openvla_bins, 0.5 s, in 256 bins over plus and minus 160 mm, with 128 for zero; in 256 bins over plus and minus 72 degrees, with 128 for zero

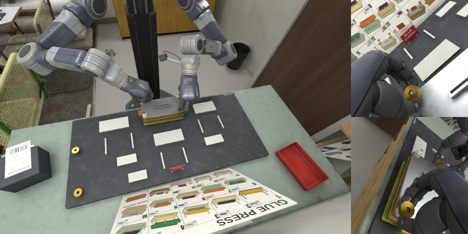R -143 -76 688, -5 53 84, 99 -9 12, 19, tips 15 28 124, 23 62 125, 6 63 125, -9 40 59, -21 40 53. L 27 -45 677, -11 59 80, -5 -81 59, 18, tips 15 -29 124, 24 -61 125, 6 -63 125, -10 -40 59, -21 -40 54. Base. Camera 654, 5 -53 -84

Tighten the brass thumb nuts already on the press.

129 128 128 127 143 151 10 128 128 128 128 128 128 128 128 128 127 129 127 128 129 126 128 128 128 122 164 176 9 128 127 128 128 128 128 128 128 128 127 127 127 128 127 126 128 128 128
